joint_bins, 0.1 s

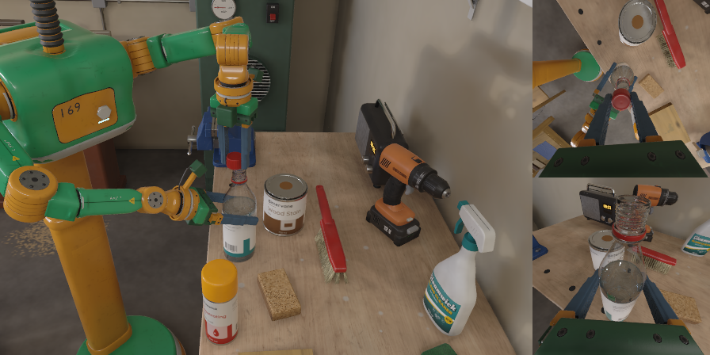R joints 71 7 -106 78 41 -8 -145, 407 180 1009, 28 84 -46, 95 -31 0, 68. L joints 111 35 -92 82 -75 101 158, 402 158 1153, 1 1 -100, 94 34 1, 33. Torso joints 911. Camera 944 -365 1665, -53 61 -59, 74 67 3

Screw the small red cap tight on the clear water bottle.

128 128 128 128 128 128 128 201 128 128 128 128 128 128 128 78 128
